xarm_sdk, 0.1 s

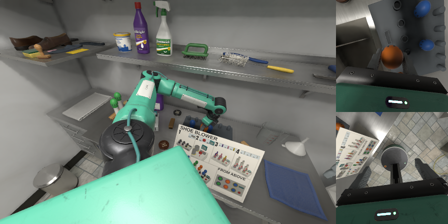R 500 -39 457, 0 0 -100, 0 -100 0, 110. L 525 449 179, -5 20 -98, 96 28 1, 48. Base. Head 65 40. Camera 93 78 756, 32 69 -65, 91 -42 0
right.set_servo_cartesian([499.8, -38.6, 457.4, 179.9, 0.2, 0.0])
right.set_gripper_position(850)
left.set_servo_cartesian([524.6, 449.0, 179.1, 179.7, -11.9, 106.3])
left.set_gripper_position(373)
base.move(0.0, 0.0, 0.0)
head.move(64.9, 40.3)

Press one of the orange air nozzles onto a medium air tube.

right.set_servo_cartesian([499.6, -38.3, 457.7, 179.8, 0.1, 0.0])
left.set_servo_cartesian([491.0, 489.6, 199.8, 180.2, -12.1, 102.7])
left.set_gripper_position(296)
